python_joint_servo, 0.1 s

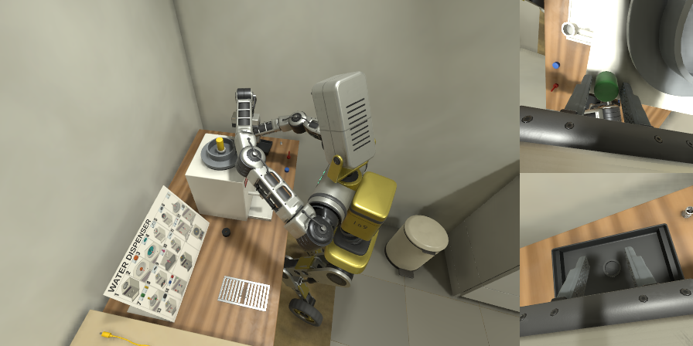R joints 83 17 -116 43 -115 79 -66, 619 -336 57, 15 -65 -75, -97 -23 0, 52. L joints 111 -11 -91 45 -72 102 -11, 487 -78 324, 0 0 -100, 93 37 0, 41. Torso joints 353. Base. Camera 1 606 1066, 34 -55 -76, -86 -51 -1
right.servo_j([1.453, 0.301, -2.022, 0.758, -2.008, 1.386, -1.158])
right.gripper.move(0.052)
left.servo_j([1.939, -0.184, -1.583, 0.788, -1.254, 1.772, -0.189])
left.gripper.move(0.041)
torso.move(0.353)
base.move(0.000, 0.000, 0.000)

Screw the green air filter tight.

right.servo_j([1.452, 0.300, -2.022, 0.757, -2.008, 1.386, -1.159])
left.servo_j([1.946, -0.187, -1.600, 0.782, -1.236, 1.767, 0.115])
left.gripper.move(0.021)
base.move(0.000, 0.000, 0.001)
